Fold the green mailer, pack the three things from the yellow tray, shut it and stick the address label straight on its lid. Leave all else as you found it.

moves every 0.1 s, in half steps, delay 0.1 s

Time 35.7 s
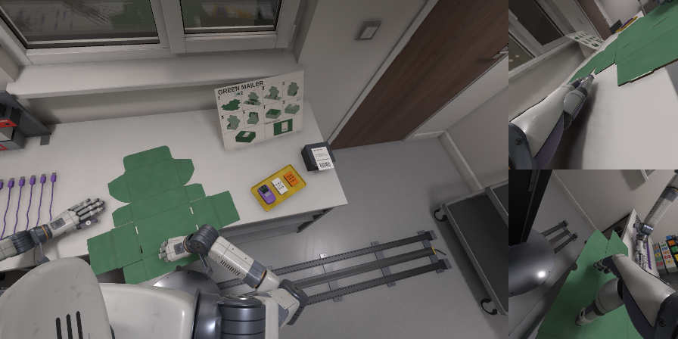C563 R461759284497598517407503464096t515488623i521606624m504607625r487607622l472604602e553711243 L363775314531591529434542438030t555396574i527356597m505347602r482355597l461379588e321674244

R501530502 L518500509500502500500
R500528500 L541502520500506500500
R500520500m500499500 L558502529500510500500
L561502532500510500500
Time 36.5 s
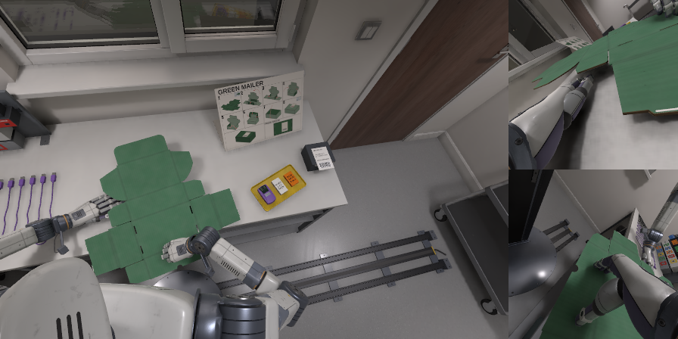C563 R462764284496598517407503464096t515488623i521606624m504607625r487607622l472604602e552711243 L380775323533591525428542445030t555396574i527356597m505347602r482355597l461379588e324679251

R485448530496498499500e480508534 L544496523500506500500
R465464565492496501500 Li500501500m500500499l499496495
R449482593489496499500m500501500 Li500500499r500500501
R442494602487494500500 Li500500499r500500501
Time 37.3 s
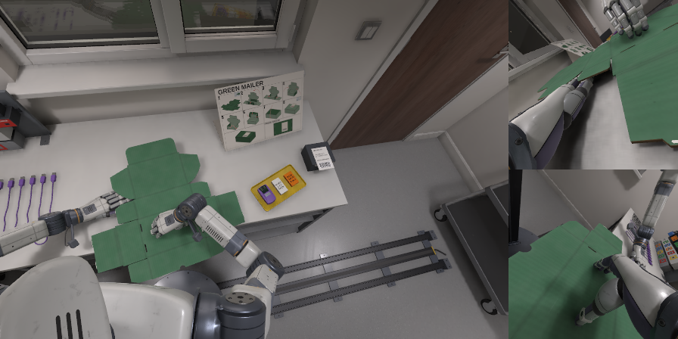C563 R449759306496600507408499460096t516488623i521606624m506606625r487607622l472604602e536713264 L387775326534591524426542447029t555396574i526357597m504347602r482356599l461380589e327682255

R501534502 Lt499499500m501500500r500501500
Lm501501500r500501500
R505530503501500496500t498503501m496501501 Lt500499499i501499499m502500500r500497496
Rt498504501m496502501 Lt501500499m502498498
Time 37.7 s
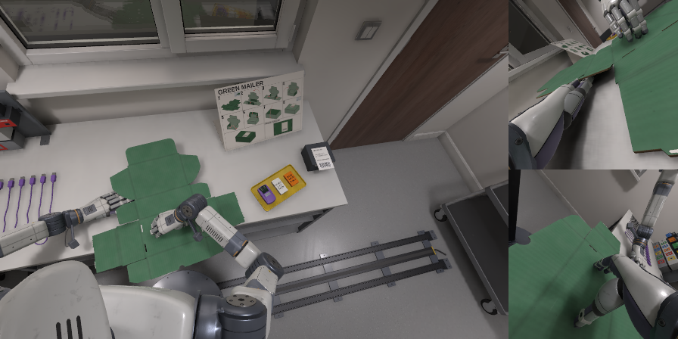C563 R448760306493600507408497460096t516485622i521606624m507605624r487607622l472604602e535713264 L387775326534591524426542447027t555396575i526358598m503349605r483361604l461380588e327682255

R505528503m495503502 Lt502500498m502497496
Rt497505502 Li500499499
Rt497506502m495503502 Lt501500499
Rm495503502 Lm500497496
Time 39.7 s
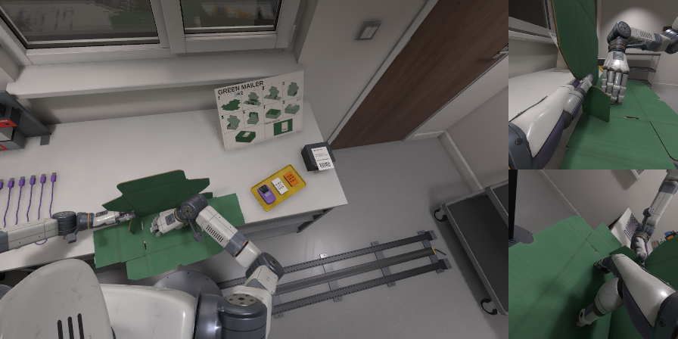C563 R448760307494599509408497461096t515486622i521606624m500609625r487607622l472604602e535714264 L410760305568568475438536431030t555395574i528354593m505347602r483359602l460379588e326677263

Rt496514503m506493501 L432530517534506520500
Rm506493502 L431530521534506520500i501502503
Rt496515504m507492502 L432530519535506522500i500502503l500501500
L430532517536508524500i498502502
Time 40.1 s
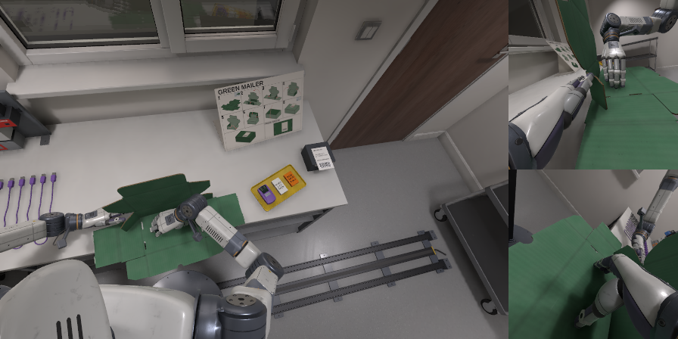C563 R448760307494599509408498462096t515486622i521606624m501609624r487607622l472604602e535714264 L396765309557582490429542443030t558396573i529355596m505347602r483358602l461380588e324675260

Rt496516504m507491502 L435528514535508522500t497500502i497501501l500501500
Rm507491503 L440518510535508522500i499499499l499496495
Rt496516504m506490503 L460502494535506522500i499500500
L487484486536508519500
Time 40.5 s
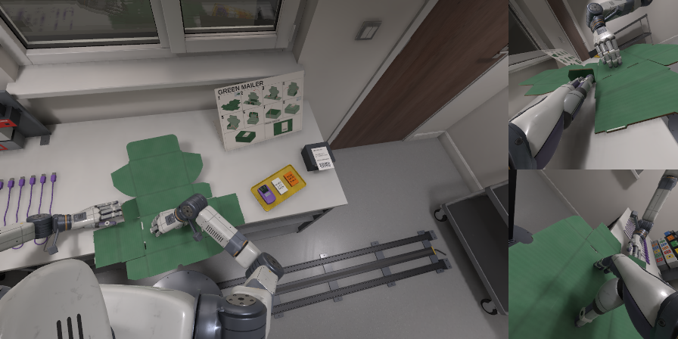C563 R448760307493599508408497462096t515487623i521606624m506608625r487607622l472604602e535714264 L384769311543590508420543457030t555396575i527356596m505347602r483358602l461380589e322673255

L520472485535508518500r499497496
Rt496516504m502490503 L546470497537506515500
L557480512539502514500m500500501
Rm501489503 L555496526538498512500m500500501
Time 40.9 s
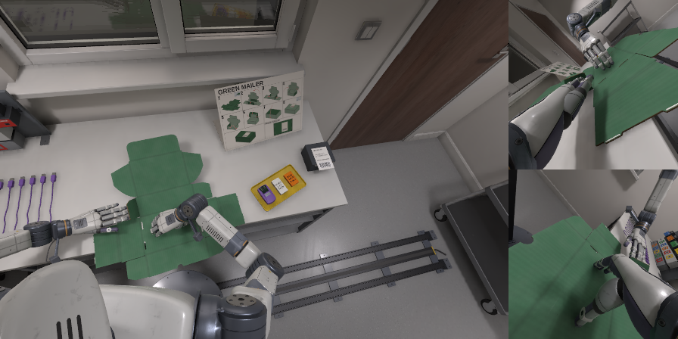C563 R448760307493599508408497462096t515487623i521606624m507608625r487607622l472604602e535714264 L390764310534590527414542470029t555396575i526357597m504347602r482359602l461380589e319669250

L551512538538496512500m500499500
Rt496517503m501489502 L545524546536498513500m500500499
Rm501489502 L544534550527500510500
Rm500489502 L541528541515500508500m500503503
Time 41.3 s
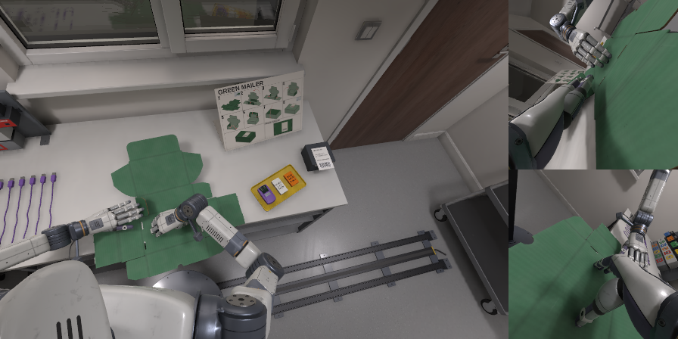C563 R448760306493599508408497461096t514486622i521606624m506607625r487607622l472604602e535714264 L399766318526583550411540480029t555396575i526357597m505348604r482359602l461380588e324679246

L521484506m500498496
Rt498518504m500489503 L495440466500500500500m500496494
L473420439490500495500m500494492
Rt499518504 L467430429480498492500m500496495
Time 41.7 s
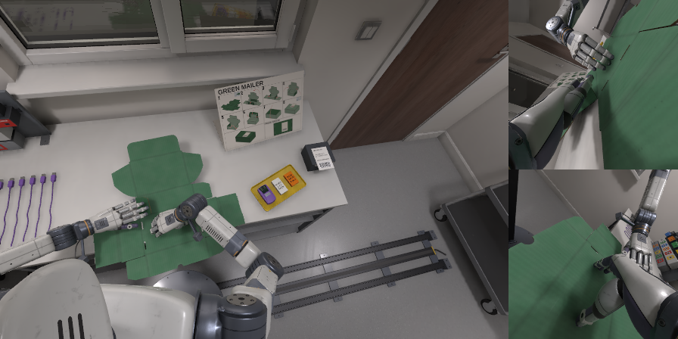C563 R448760306493599508408497461096t513488623i521606624m505607625r487607622l472604602e535714264 L401758315525582552410540480028t555396575i526357597m505349605r482359602l460380588e322677242

L476460417473496488500m500500499
Rt500517504 L493490403468494486500
Rt500517504m500489503 L505508397468492486500m500500499
Rm500488503 L509514396468490486500m500496494
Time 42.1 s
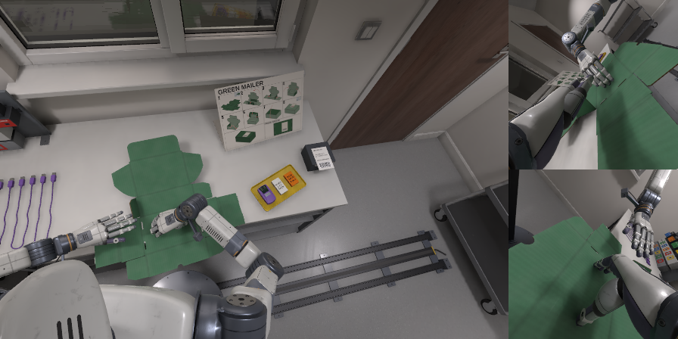C563 R448760306493599508408497461096t513488623i521606624m505607625r487607622l472604602e535714264 L399754298530588538414542470027t555396575i526357597m505352608r482359602l460379588e318667237

Rt501516504 L513516394472488486500
L513520396477486487500
Rm500488502 L520524396484486491500
Rt501516504 L522528397491484492500e521516419
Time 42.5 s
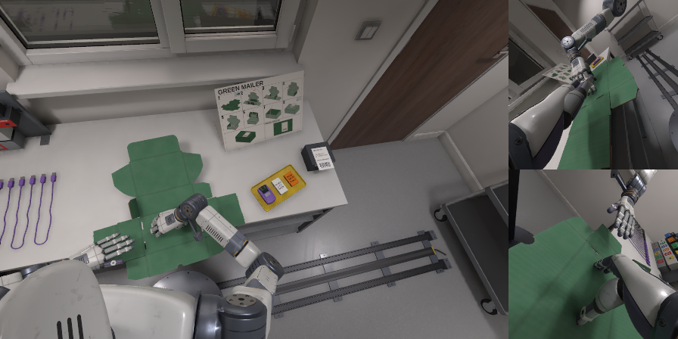C563 R448760306493599508408497460096t514489623i521606624m505607625r487607622l472604602e535714264 L402757276536590525422543455028t555396575i526357597m505350606r482359602l460379588e317664228

Rm499488502 L525530399498482494500
Rt502515504 L527534398501482496500
L528536396501482497500
L528536396503480497500
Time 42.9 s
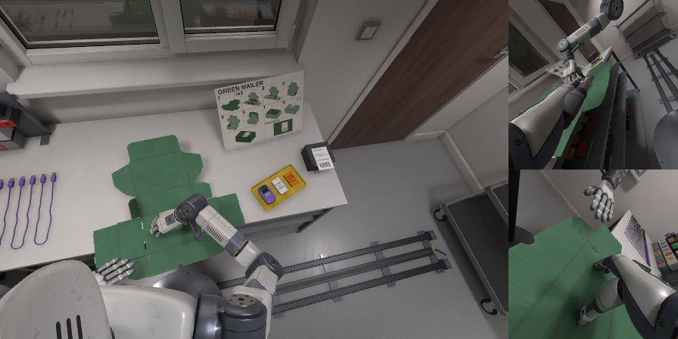C563 R448760306493599508408497460096t514488623i521606624m504606625r487607622l472604602e535713264 L408763255536589528429546446028t555396575i526357597m505350606r482359602l460379588e324668210

Rt503515504 L529534397503480495500
L527530406501482496500
Rt503515503 L517520444
L506508481500496500500
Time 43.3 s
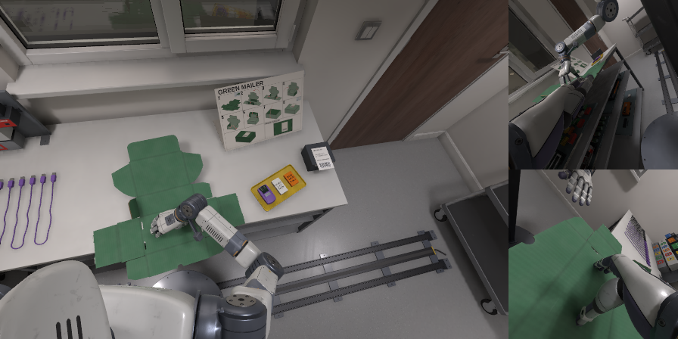C563 R448760306493599508409497460096t514488623i521606624m504606625r487607622l472604602e535713265 L413769235534587534438548438028t555396575i526357597m505350606r482359602l460379588e336672192

Rt504515503m500489503
Rt504515503
hold
Rt504515504
hold
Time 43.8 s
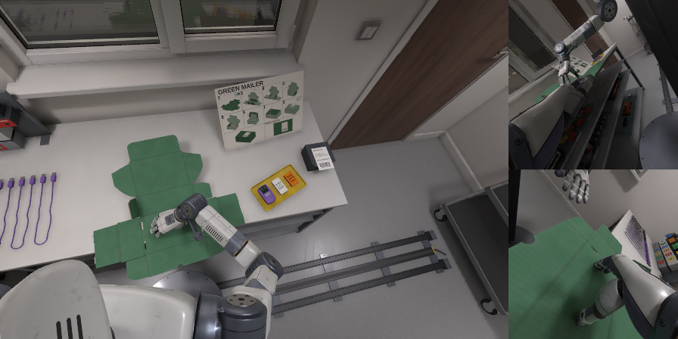C563 R448760306493599508409497460096t514488623i521606624m504606625r487607622l472604602e535713265 L414770234534587535439549438028t555396575i526357597m505350606r482359602l460379588e337672189

L498502507
hold
Rm499489502
hold
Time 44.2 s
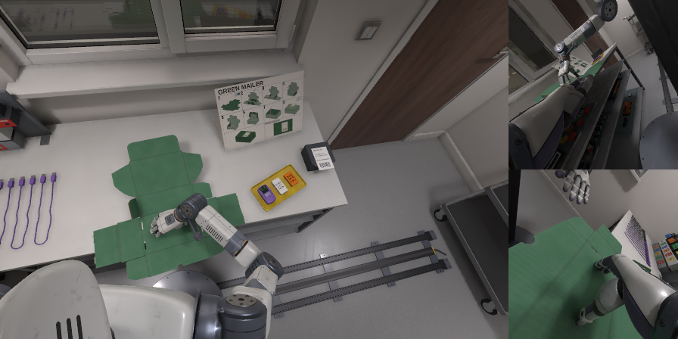C563 R448760306493599508409497459096t515488623i521606624m504606625r487607622l472604602e535713265 L413770235534587535439549438028t555396575i526357597m505350606r482359602l460379588e337672190

hold
L518532502499496498500
L536564500501494497500
L551582502501492497500
Rt504514504 L550576504502492499500
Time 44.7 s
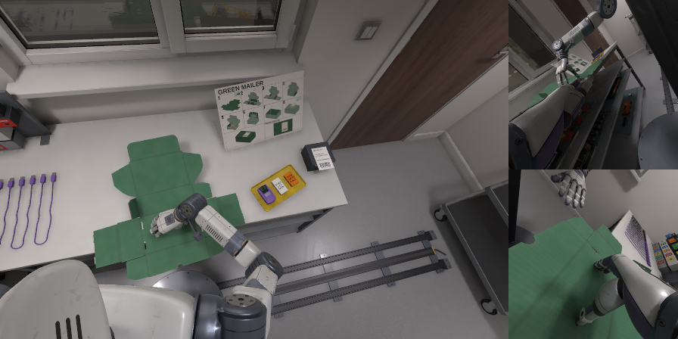C563 R448760306493599508409497459096t515488623i521606624m504606625r487607622l472604602e535713265 L418778234534587537441550436028t555396575i526357597m505350606r482358602l460379588e346682188

Rm499490503 L555548526500494500500
Rt505514504 L558516548
L561498562
L562496564
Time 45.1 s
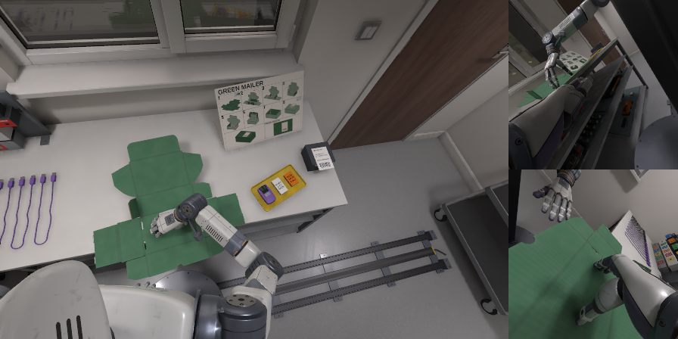C563 R448760306493599508409497459096t515489623i521606624m504606626r487607622l472604602e535713265 L430786240533587538443550435028t555396575i526357597m505350606r482358602l460379588e356692188

L562496564
Rm499490502 L558492560
Rt505513503 L541468545
Rt505512503 L521442531
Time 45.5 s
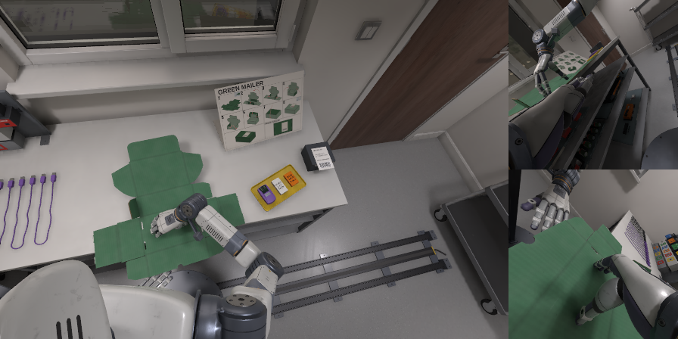C563 R448760306493599508409497459096t515489623i521606624m504606626r487607622l472604602e535713265 L440785251532587538443550435028t555396575i526357597m505350606r482358602l460379588e361697189

L499430530499504498500
Rm498491502 L483430544501510497500l500497496
L467446560503518497500
L452462565504524499500r500496495l497494492
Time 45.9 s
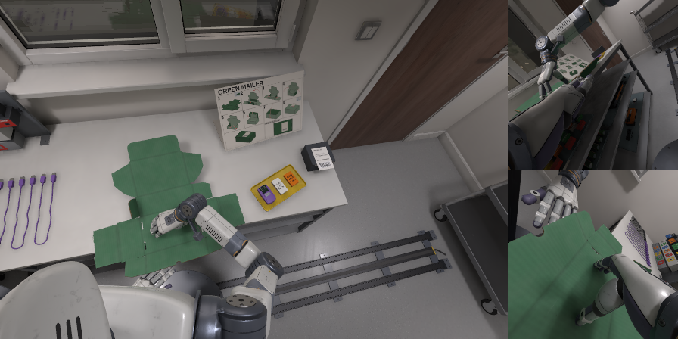C563 R448760306493599508409497459096t514488623i521606624m503606625r487607622l472604602e534713265 L441772258535586536441550437028t555396575i526357597m505350606r482359602l463382592e354693191

L428484531499528503500l496493490
L406498490496526506500r500497496l495493490
Rt506512503m502492502 L391508465496524506500l494494491
L389510466495524504500r500501500l494496492
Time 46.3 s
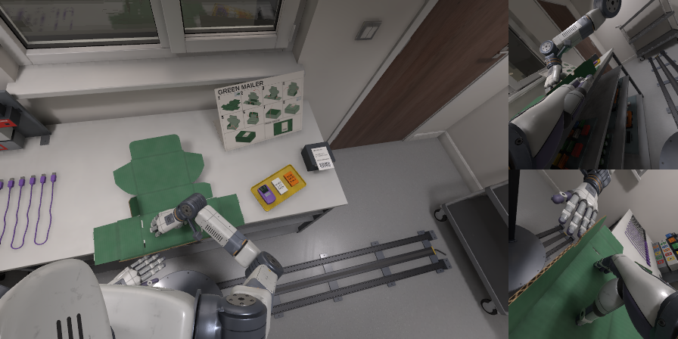C563 R448760307493599509409498460096t514489623i521606624m501606625r487607622l472604602e534713265 L429769261539587530430549448028t555396575i526357597m505350606r483358601l465379588e338687204

Rm503492502 L390506476491526505500r500497496l494497493
Rt506511503 L401496493488524502500l494498493
Rt506511503m504492502 L435478520479518494500l494497493
L473462545471512489500l496498493
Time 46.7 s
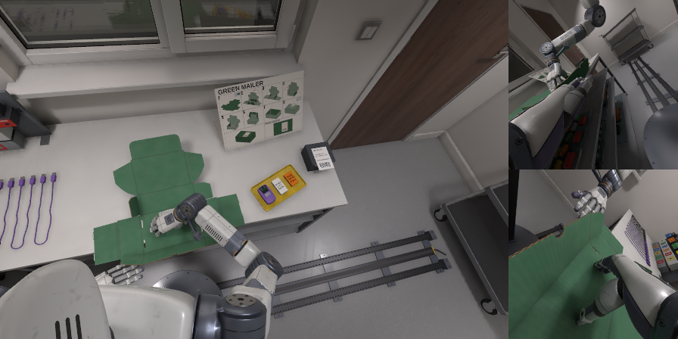C563 R448760307493599509408498460096t515489623i521606624m502606625r487607622l472604602e534713265 L409769255540590519420544459028t555396575i526357597m505350606r483359602l460376584e322673221

Rt506511503m504492502 L507460552464508487500
Rm504492502 L522468545462506488500l500500499
Rm504492502 L534474537459506486500l503502505
L536482532458506489500m497494493r499497496l503502506
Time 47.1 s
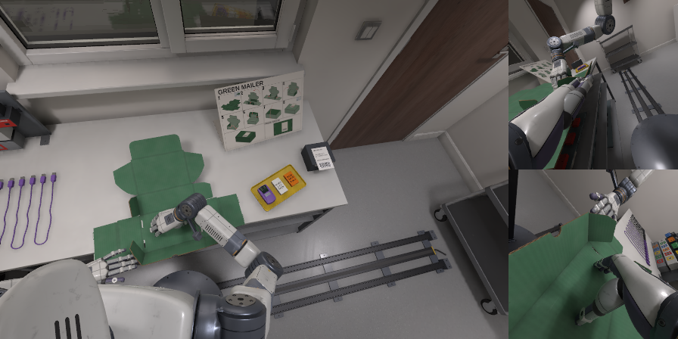C563 R448760307493599509408497460096t515488623i521606624m503606625r487607622l472604602e534713265 L408762262548588496421542455027t555396575i526357597m507351608r483358602l456374578e318667238

Rt505510503 L538490519458506489500m497494492l503502505
Rm504492502 L538496506460504488500m498495493l501502503
L539498495460502488500m499496494l501501502
L539502491463500489500m500497494
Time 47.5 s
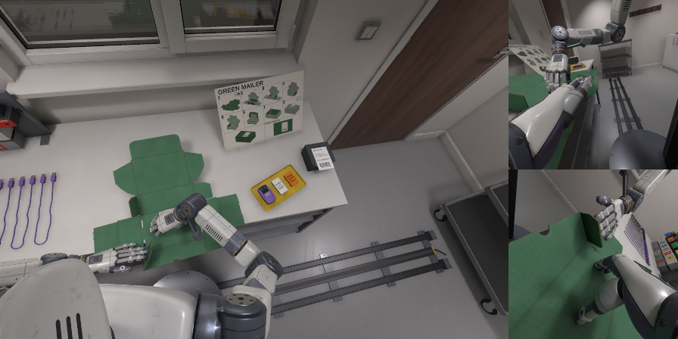C563 R448760307493599509408497460096t516489623i521606624m503606625r487607622l472604602e534713265 L416759265555578471423535448028t555396575i526357597m504348604r483358601l460377584e320671249

L549512490470500491500m500497494
Rm504493502 L552516493481500494500m500497494
Rt505509503 L518488515m500499496
L472454541501500502500m501500499r500497495
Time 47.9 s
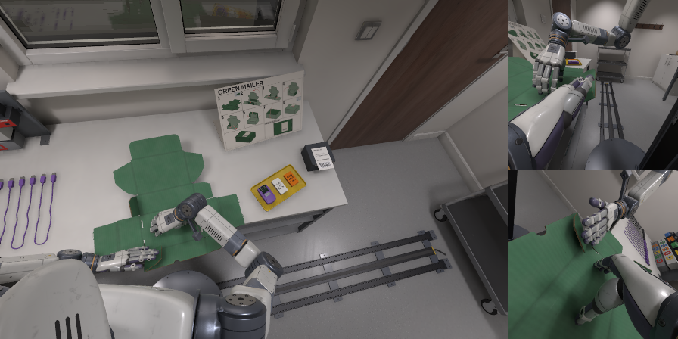C563 R448760307493599509408497461096t516489623i521606624m504606625r487607622l472604602e534713265 L425760263560567456425529441029t555396575i526357597m503347603r483358601l460377585e324678255

L437442551513500506500m501501500
Rt505508502 L426450542524498509500
Rt504508502 L425472517531494511500r500501500
Rm504493502 L432490493532488513500
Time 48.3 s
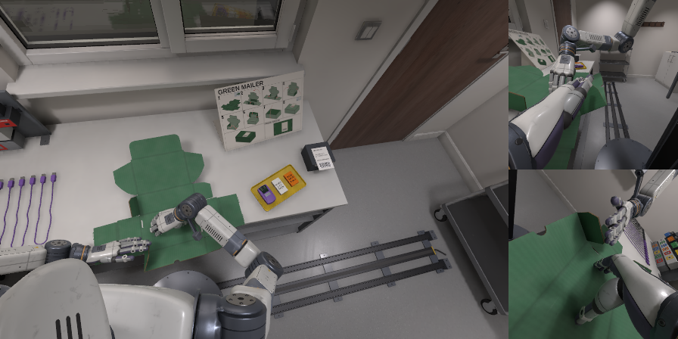C563 R448760307493599509408497461096t516489623i521606624m504606625r487607622l472604602e534713265 L416751271558572462424531443029t555396575i526357597m504347601r483357601l460377585e319666254

L439506474530482513500r500497496
L442514467527480512500
L452522459528478514500
L464528455528478514500r499496495
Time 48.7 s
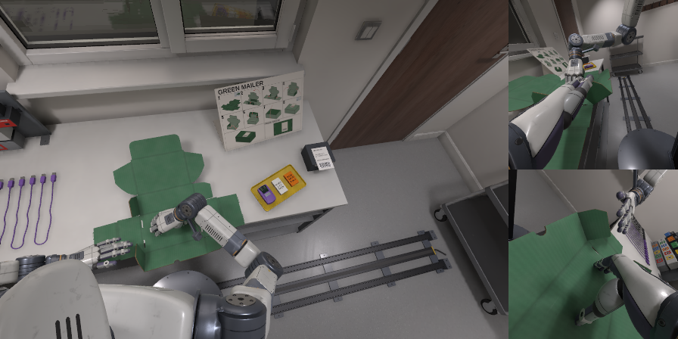C563 R448760307493599509408497461096t516488623i521606624m504606625r487607622l472604602e534713265 L401751267553584487428537441029t555396575i526357597m504347601r483359602l460377585e314655242

L481536449529476516500
L492542446527474516500
Rt504508502 L500546443525474517500e513548464
L502548442525474517500
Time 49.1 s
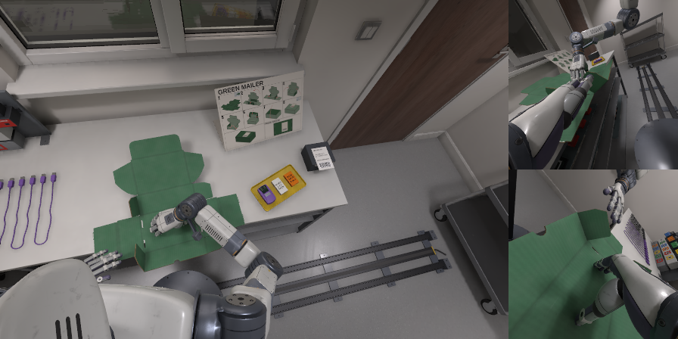C563 R448760307493599509408497461096t516488623i521606624m504606625r487607622l472604602e534713265 L397759257545589512435541436029t555396575i526357597m504347601r483358601l460377585e315660235

Rm505493502 L505550446525474517500
L505546447522476516500
Rt503508502 L502528468515486512500
L500512487506494506500
